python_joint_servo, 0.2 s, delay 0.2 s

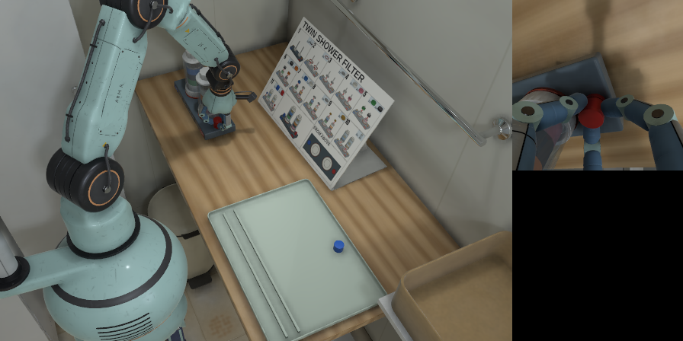R joints 55 29 114 32 32 141, 287 -363 898, 19 4 -98, -72 69 -11, 19, tips 0 -20 146, 10 6 143, -19 3 146. Torso joints 278. Base. Camera -811 -107 1950, 63 -21 -75, -32 -95 1
arm.servo_j([0.964, 0.508, 1.987, 0.562, 0.562, 2.465])
arm.gripper.move(0.019)
arm.move_thumb(0.000, -0.020, 0.146)
arm.move_index(0.010, 0.006, 0.143)
arm.move_middle(-0.019, 0.003, 0.146)
torso.move(0.278)
base.move(0.000, 0.000, 0.000)

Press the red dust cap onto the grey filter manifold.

arm.servo_j([0.966, 0.511, 1.990, 0.562, 0.562, 2.464])
arm.gripper.move(0.034)
arm.move_thumb(0.000, -0.028, 0.147)
arm.move_index(0.021, 0.013, 0.145)
arm.move_middle(-0.025, 0.011, 0.146)
